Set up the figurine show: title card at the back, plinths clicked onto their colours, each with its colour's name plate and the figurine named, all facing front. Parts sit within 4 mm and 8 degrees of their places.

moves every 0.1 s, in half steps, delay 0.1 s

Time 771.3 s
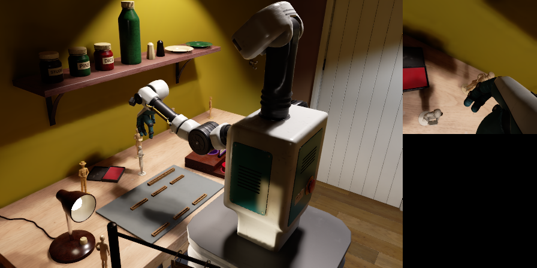C524 R447655583510599488439516577045t515517624i524577625m506576626r490540566l479539559e509625513

B502505500
B501505500
B501505500
B502505500
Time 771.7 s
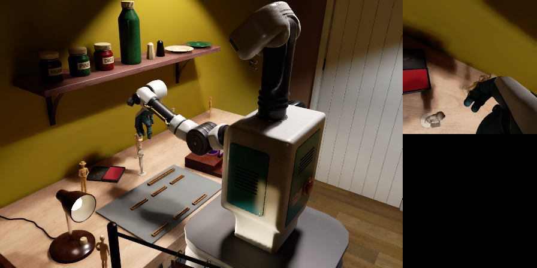C524 R445655582510599488439516577045t515517624i524577625m506576625r490540566l479539559e507625512

B502505500
B502505500
B502505500
B502505500
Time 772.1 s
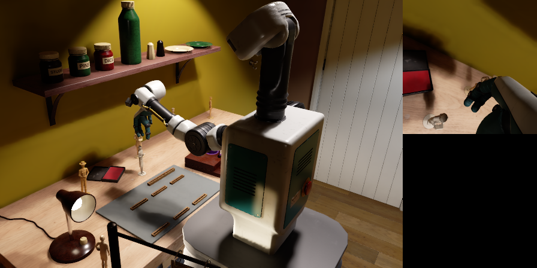C524 R444655581509599488439516577045t515517624i524577625m506576625r490540566l479539559e505625511

B501505500
B501504500
B501503500
B501502500
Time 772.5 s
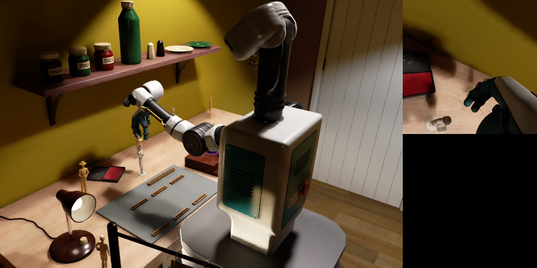C524 R442655579510599488439515577045t515517624i524577625m506576625r490540566l479539559e503625510

B501502500
hold
hold
hold
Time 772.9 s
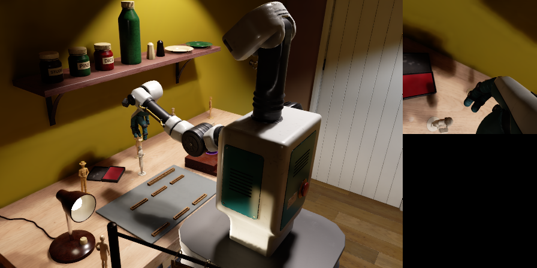C524 R442655579510599488439516577045t515517624i524577625m506576625r490540566l479539559e503625509

hold
R498500496500494500500
R498504493500486500500
R496508489500478500500
R496512489500472500500
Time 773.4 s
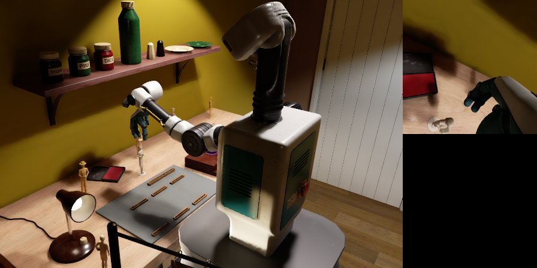C524 R441656579510599488434516574045t515517624i524577625m506576626r490540566l479539559e503625509

R493514489500466500500
R495518491500464500500
R496518492502464501500
R498518493502464501500
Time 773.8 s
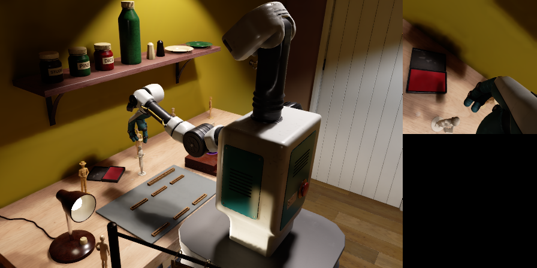C524 R440659577513599491420516557045t515517624i524577625m506576625r490540566l479539559e505626510

R498518493500464500500
R499522494500466500500
R500532497500476500500
R500544497500488500500
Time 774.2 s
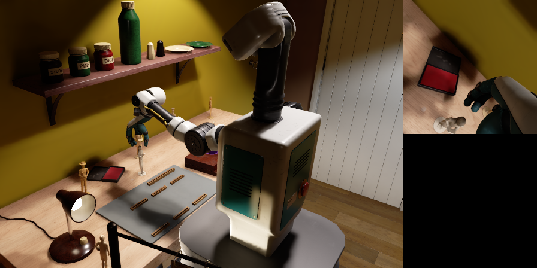C524 R440663577514599495409515537045t515517624i524577625m506576625r490540566l479539559e506625512

R500542497
R500528497
R500512497
hold
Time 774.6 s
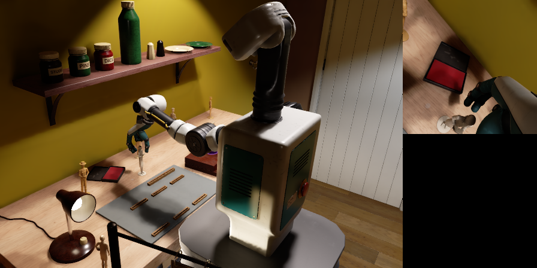C524 R440671577515599495408516535045t515517624i524577625m506576626r490540566l479539559e506626512

hold
hold
Rt500504501i500496501m500495500
hold
Rt500504500i500495500m500495500
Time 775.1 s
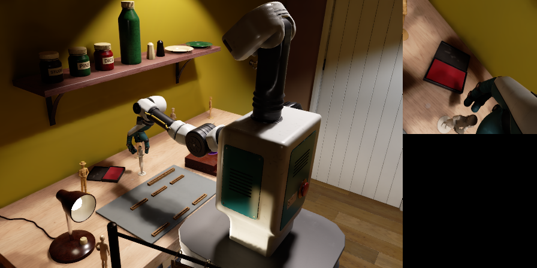C524 R440671577515599495408516535041t515519624i524575626m506574626r490540566l479539559e506626512

Rt500505500i500493500m500495500
Rt500505500i500493500m500495500
Rt500504500i500494500m500495500
Rt500505500i500493500m500494500
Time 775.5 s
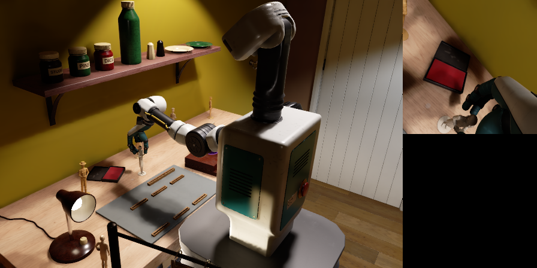C524 R440671577515599495408516535028t515524625i524567626m506568626r490540566l479539559e506626512

Rt500505500i500493500m500494500
Rt500505500i500493500m500494500
Rt500505500i500493500m500494500
Rt500505500i500493500m500494500
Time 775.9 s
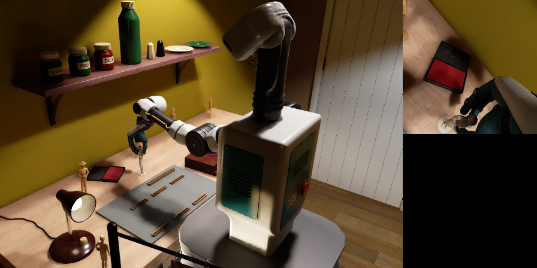C524 R440671577515599495408516535015t515530625i524559626m506560626r490540566l479539559e506626512

Rt500505500i500493500m500494500
Rt500501499i499498499m500494499
Rt501505498i499496498m500498498
Rt501511497i498494497m500497498r500500498l500500498
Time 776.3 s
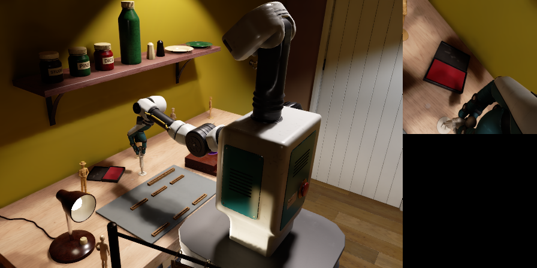C524 R440671577515599495408516535008t515531625i524553627m506555626r490540566l479539559e506626512

Rt502514496i499497498m500498498r500500497
Rt502514497m500497499l501500497
Rr500500497
Rt503513497r500500497l501501498
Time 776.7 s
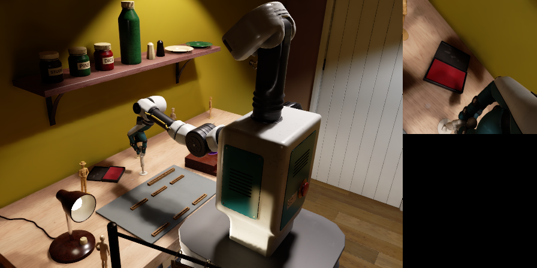C524 R440671577515599495408516535006t513532625i523551626m506555625r490540563l479539557e506626512

Ri500497498m500496498l500500498
Rr500500497l500500498
hold
Rr500501497l500501498
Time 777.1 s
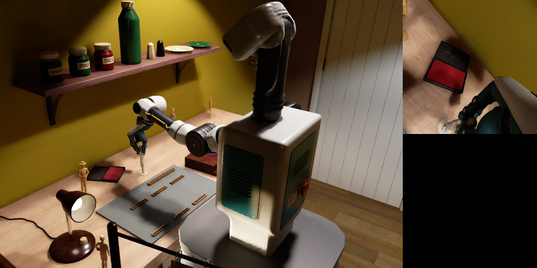C524 R440671577515599495408516535006t514532625i524551626m507555625r490540559l479540554e506626512

hold
hold
Rt504513496r500501498l500501498
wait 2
Rr499501499
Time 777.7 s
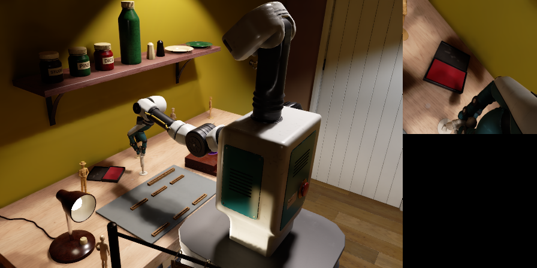C524 R440671577515599495408516535006t514532625i524551626m507555625r490542556l478541551e506626512

hold
R500496497
R500486497
R506476499
R527464508
R552458518500504500500
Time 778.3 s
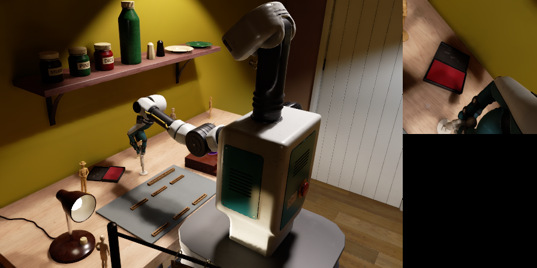C524 R441669577515599495408515535006t514532625i524551626m507555625r490542556l478541551e507627512

R578458531502506501500
R594458536500506503500
R602462539499506502500
R603462540500506500500t504515496i499497498m499495498r500501500
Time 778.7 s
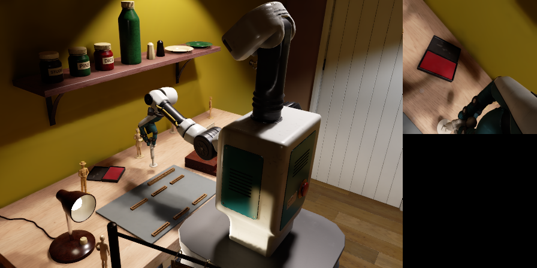C524 R456661583513599495409514538006t514532625i524551626m507555625r490542556l478541551e518633518

R602464539500506500500t504516495i498496498
R602464539500506500500t504513497i499498499m499496499
R602464539500506500500
R602464539500508500500
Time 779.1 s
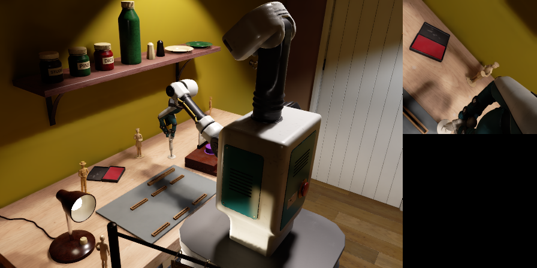C524 R475655591513599494410514542006t515532625i524552626m506555626r490543556l478541551e533635525

R602462539500508500500i499497498m500497498
R602464539499506502500
R602464539500506503500
R600466538500506500500
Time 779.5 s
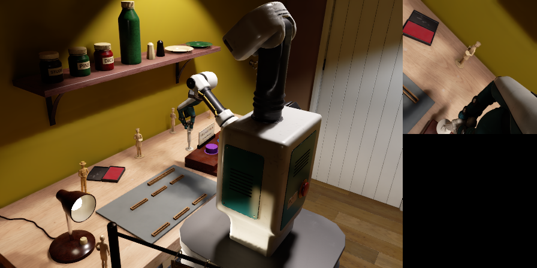C524 R495648599512599494412513546006t515532625i524552626m506555625r490543556l478541551e550632533

R591466536500506500500
R579470532500506500500
R558476523
R539484515
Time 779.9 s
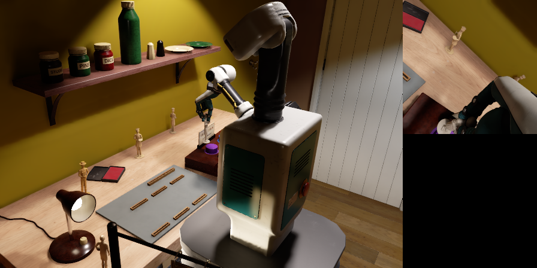C524 R512643607511599494414513549006t515532625i524552626m506555625r490543556l478541551e563626536

R518492506
hold
hold
hold
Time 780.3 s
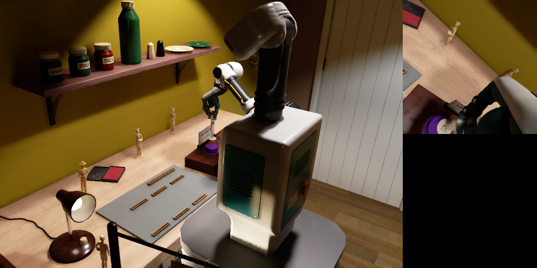C524 R516642608511599494414513549006t515532625i524552626m506555625r490543556l478541551e565625537

hold
hold
R497498498
R495498496
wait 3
R497506500500508500500
R498514503499514502500
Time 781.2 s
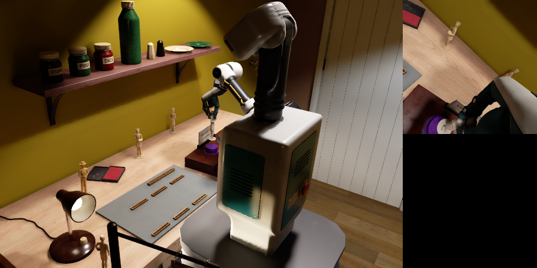C524 R516642608511599494414513550006t515532625i524552626m506555625r490543556l478541551e565625537

R498524503497520500500t503513496i499497499m500497499
R499528502497520500500
R497528500497514500500
R498522499
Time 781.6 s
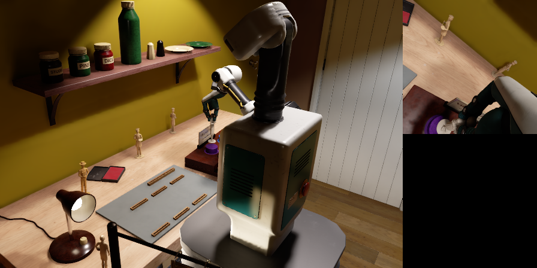C524 R516647609510599491421513560006t515533625i524553626m506555626r490543556l478541551e566628535

R498512499
hold
hold
hold
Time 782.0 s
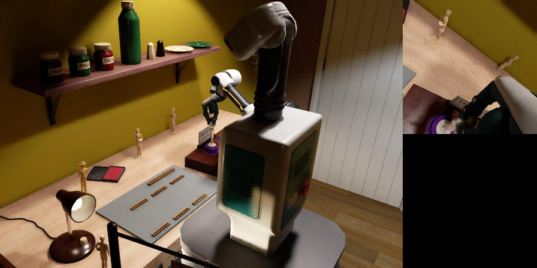C524 R516649609509599490421513561006t515533625i524553626m506555626r490543556l478541551e566628535

R497500498503500500500
R497504498
R498506499
R498504499
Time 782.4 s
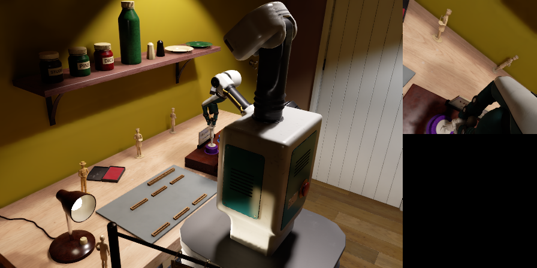C524 R516650609509599491422513561006t515533625i524553626m506555626r490543556l478541551e567629535

hold
R498502496
hold
hold
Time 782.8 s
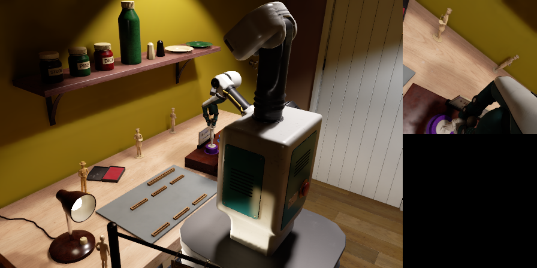C524 R516651609509599491422513561006t515533625i524553626m506555626r490543556l478541551e567629535

hold
Rt500494500i500503501m500499500l501500500
Rt500492500m500499500
Rt500491501m500501500
Rt500489501i499503501m500501500
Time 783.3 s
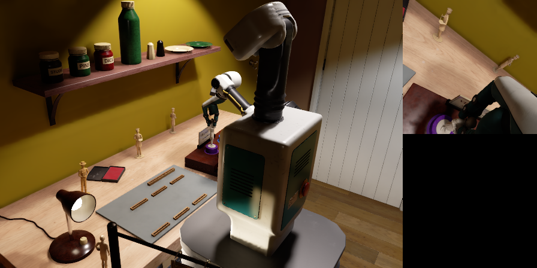C524 R516651609509599491422513561013t515527625i524555627m506555626r490543556l479542551e567629535

Rt499489500
Ri499503501
Rt499497499
Rt499501500i499503501
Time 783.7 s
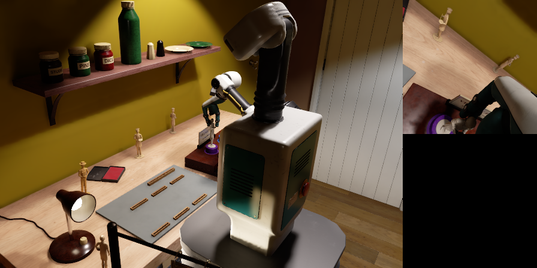C524 R516651609509599491422513561026t514516625i523557628m506556626r490543556l479542551e567629535

Rt499502500i499503501
Rt500502500
Ri499503500
hold
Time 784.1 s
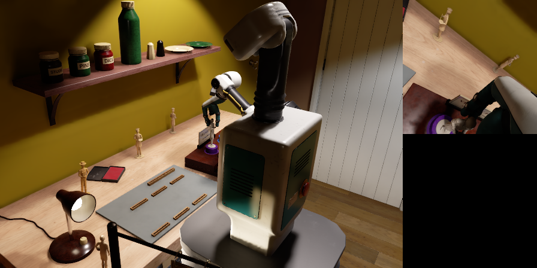C524 R516651609509599491422513561025t513518625i521561628m506556626r490543556l479542551e567629535

Ri499503500
Rt502502499i502506497m500516499r500497510l501498508
Rt502499499i503514498
Rt501499500i503515499m500517500
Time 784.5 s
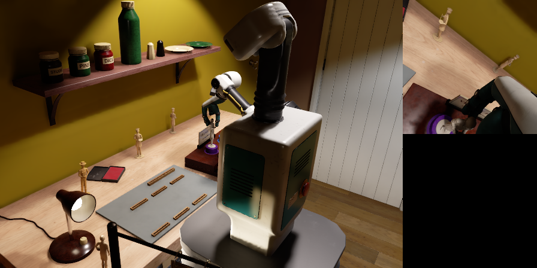C524 R516651609509599491422513561033t515519624i522567626m506567625r490540564l479539557e567629535

Ri501509499m500509500r500500502l500500502
Rl500500501
Rm500502500
hold
hold
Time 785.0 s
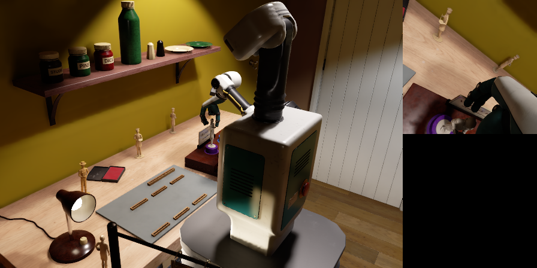C524 R516651609509599491422513561044t515517625i524576625m506576625r490540566l479539559e567629535

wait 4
R498484499
R497470498
R492446491503498500500
R485430480507496498500
R469436452512492497500
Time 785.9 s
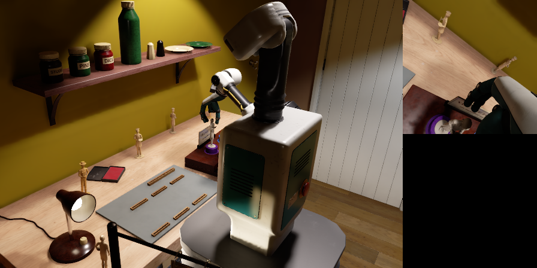C524 R515645608509599492421512560044t515517625i524576625m506576625r490540566l479539559e566627536

R450454425517488495500
R437478405517484495500
R434488402519484495500
R433498404519484495500
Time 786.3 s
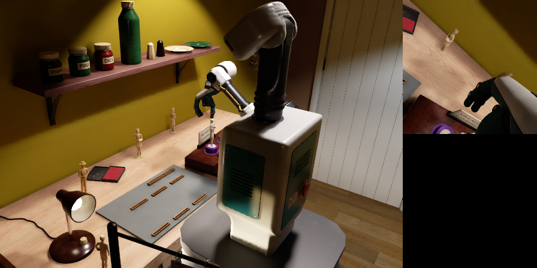C524 R506637595512599504417508555044t515517625i524576625m506576625r490540566l479539559e565634532

R435502405518484496500
R438502411517486498500
R447502422515488497500
R459500442511490499500
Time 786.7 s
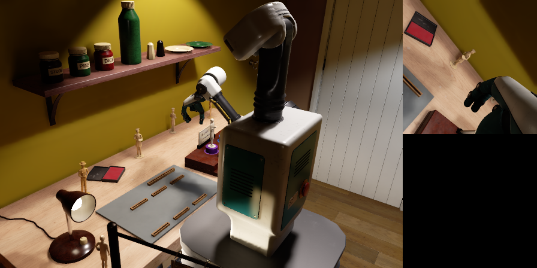C524 R495637578513598518412503547044t515517625i524576625m506576625r490540566l479539559e552645522

R470498461507492498500
R483498479
hold
hold
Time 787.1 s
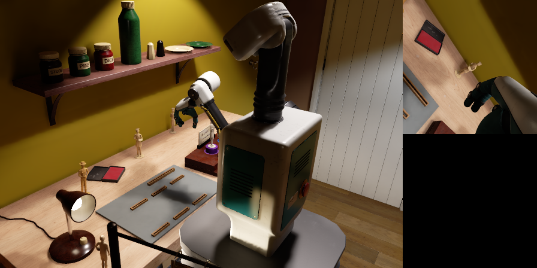C524 R491637571513596523410502543044t515517625i524576625m506576625r490540566l479539559e546649518

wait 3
R496498499
hold
hold
R496498499 B499500502
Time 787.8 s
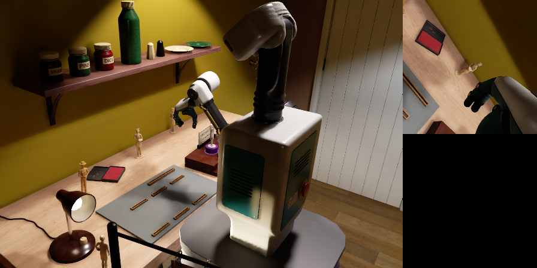C524 R490637571513597523410502543044t515517625i524576625m506576625r490540566l479539559e546648518

B498499506
B495498514
B492497522
B489495529
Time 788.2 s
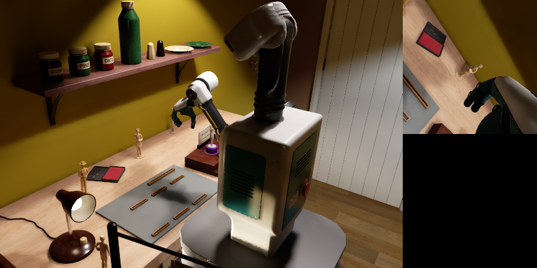C524 R487637570512597523409502541044t515517625i524576625m506576625r490540566l479539559e544648518

B487494535
B485492543
B482491550
R503498500502500501500 B480489556
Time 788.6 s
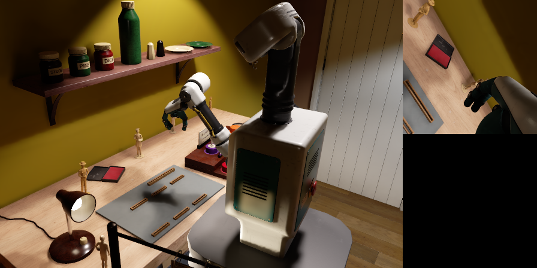C524 R477637562510596524405502531044t515517625i524576625m506576625r490540566l479539559e540648518

B478489561
R502496497 B477488566
B475487571
B473486575
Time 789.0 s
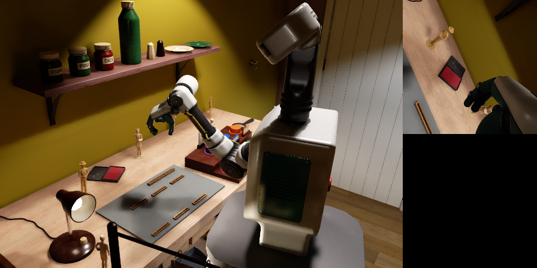C524 R464638548505596526401501513044t515517625i524576625m506576625r490540566l479539559e534648515

B472486578
B472485581
B471484584
B471484585
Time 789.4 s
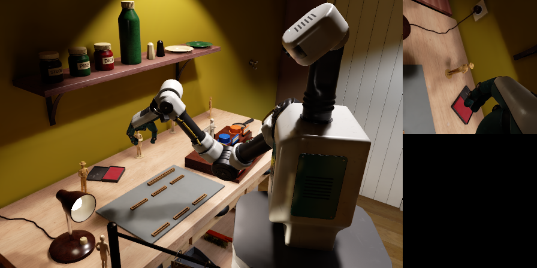C524 R450637526499596527401501489044t515517625i524576625m506576625r490540566l479539559e526648511

B470484586
B470484586
B470484586
B470484586
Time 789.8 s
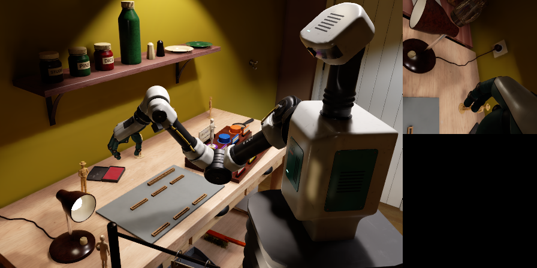C524 R441638500492596525406502465044t515517625i524576625m506576625r490540566l479539559e518648503

B471484583
B471485581
B473486578
B474487574
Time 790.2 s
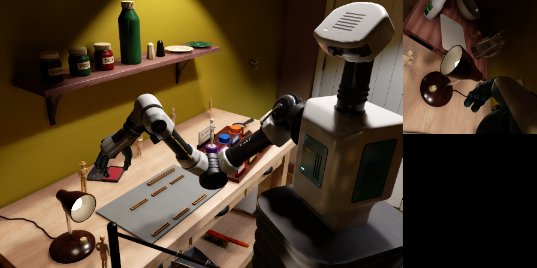C524 R440638473486596523418501443044t515517625i524576625m506576625r490540566l479539559e513648495

B476487570
B477488566
B479489560
B481490554
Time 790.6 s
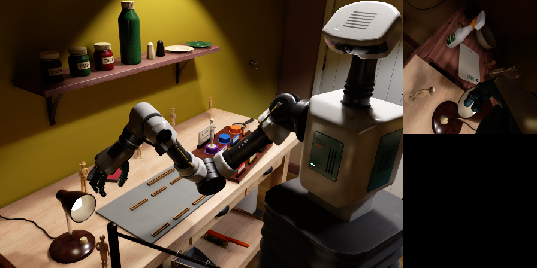C524 R443637451482596519431501428044t515517625i524576625m506576625r490540566l479539559e511648488

B482491549
B485493542
B488495535
B490496527
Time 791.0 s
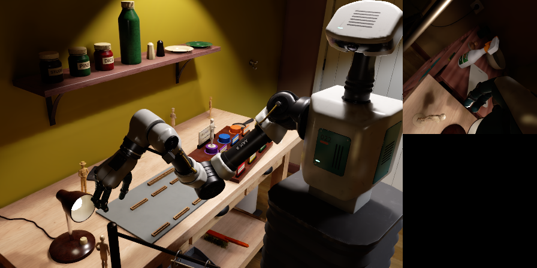C524 R448637437479596517442501419044t515517625i524576625m506576625r490540566l479539559e510648483

B492496521
B495497513
B498499506
hold
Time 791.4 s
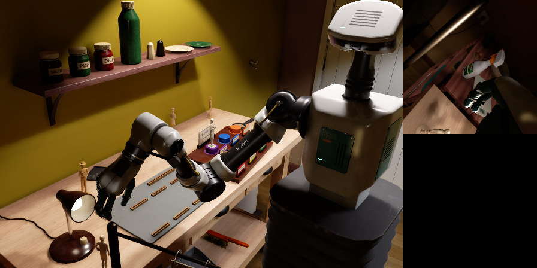C524 R450637432478596515446501416044t515517625i524576625m506576625r490540566l479539559e510648482

hold
hold
hold
hold
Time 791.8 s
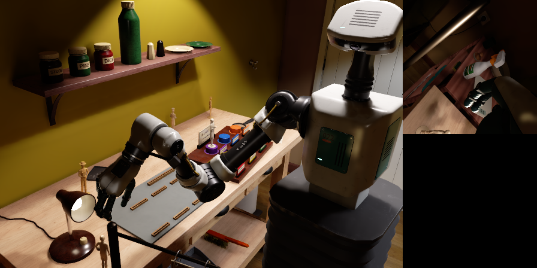C524 R450638431478596515446501416044t515517625i524576625m506576625r490540566l479539559e510648482

R492514507500494500500
R481534511500488500500
R464562520500480500500
R453582524500474500500
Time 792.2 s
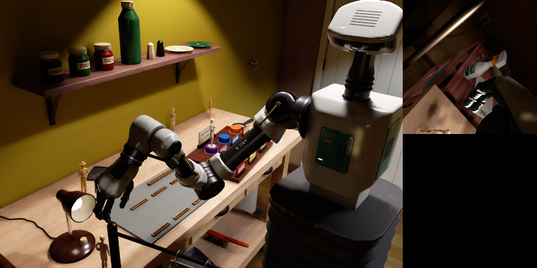C524 R448642433478596515451502413044t515517625i524576625m506576625r490540566l479539559e509648490

R452598526500470500500
R457604522498470499500
R474598513498478499500
R489584507499488502500
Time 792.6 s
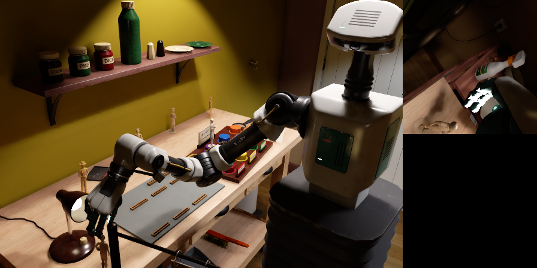C524 R438661437476597510468502405044t515517625i524576625m506576625r490540566l479539559e510648503

R500560500
R503536500
R504514498
hold
